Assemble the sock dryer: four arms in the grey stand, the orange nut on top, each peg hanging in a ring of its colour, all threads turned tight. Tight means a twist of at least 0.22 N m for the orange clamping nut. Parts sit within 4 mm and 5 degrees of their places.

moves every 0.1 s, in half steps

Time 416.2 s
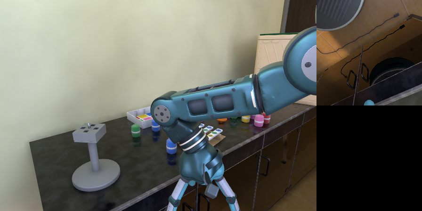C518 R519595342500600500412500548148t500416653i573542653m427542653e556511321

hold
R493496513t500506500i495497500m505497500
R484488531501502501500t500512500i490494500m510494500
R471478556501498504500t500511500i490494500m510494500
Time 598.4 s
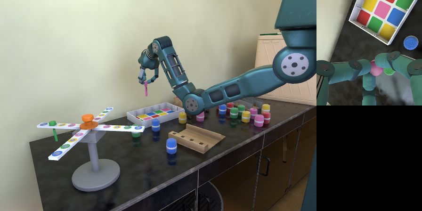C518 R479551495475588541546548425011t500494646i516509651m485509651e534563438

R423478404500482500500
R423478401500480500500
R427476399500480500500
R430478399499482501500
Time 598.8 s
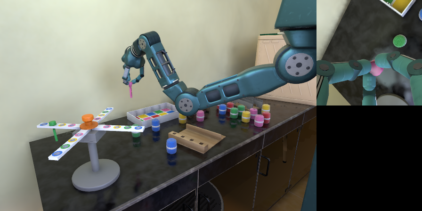C518 R462546475470588538556548432011t500494646i516509651m485509651e525559427

R432480395499482501500
R433482394500482500500
R436484394500480500500
R437488392500480500500
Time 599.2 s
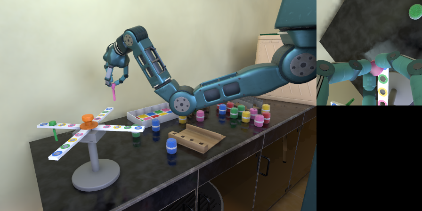C518 R448543453465588533564548440011t500494646i516509651m485509651e519554415

R439490391499482501500
R440490389499482501500
R440490389500482500500
R443494389500482500500
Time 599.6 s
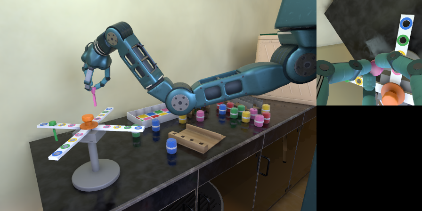C518 R434541429462588528572548449011t500494646i516509651m485509651e514548402

R447496396499484501500
R453500407499486501500
R463504429500488500500
R472504445501490501500
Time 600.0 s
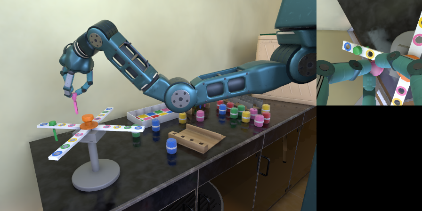C518 R425541412459588525576548456011t500494646i516509651m485509651e512542392

R481504462500494503500
R487502473499496501500
R491502480
R494500486500498500500
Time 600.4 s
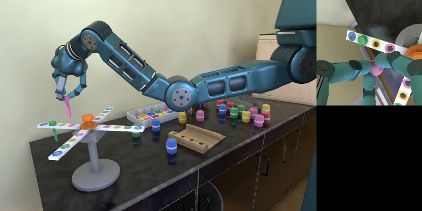C518 R422542406458588523577548458011t500494646i516509651m485509651e512540389

R496500493
R499500499
hold
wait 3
R503500500
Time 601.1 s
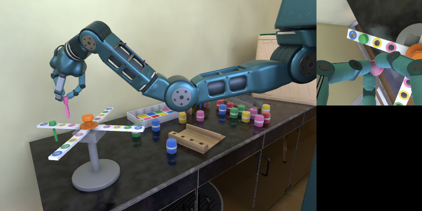C518 R421542405458588523577548459011t500494646i516509651m485509651e512540388

hold
hold
hold
R496510510
R495522520
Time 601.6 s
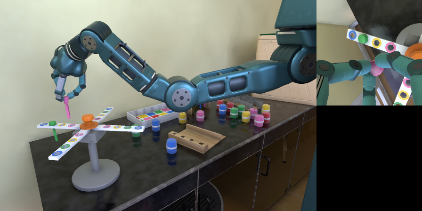C518 R421542406458588523577548459011t500494646i516509651m485509651e512540389

R495528520
R497526511
R499522504
R500522500
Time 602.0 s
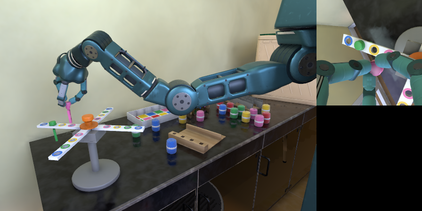C518 R421548409458588523577548459011t500494646i516509651m485509651e513544390

R500520500
R500520500
R500514500
hold
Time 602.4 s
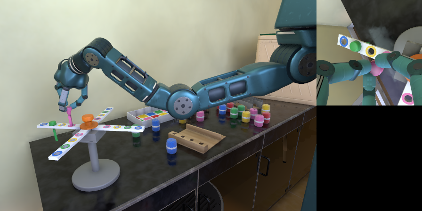C518 R420552409458588523577548459011t500494646i516509651m485509651e514546390

hold
hold
hold
R501520501
R501542501
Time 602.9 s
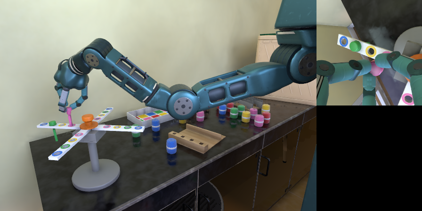C518 R420553409458588523577548459011t500494646i516509651m485509651e514547390

R500552500
R500546500
R500536500
R500526500
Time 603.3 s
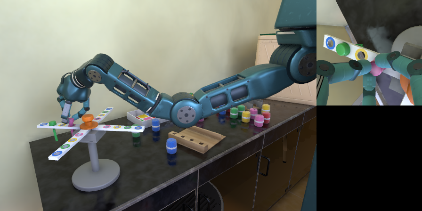C518 R420563409458588523577548459011t500494646i516509651m485509651e516553391

R500520500
R500522500
R497528500
R494530500499500499500
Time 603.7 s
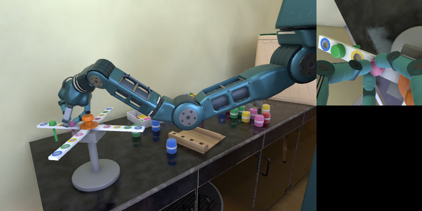C518 R420566409457587524577549459011t500494646i516509651m485509651e517555391

R497524500
hold
hold
hold
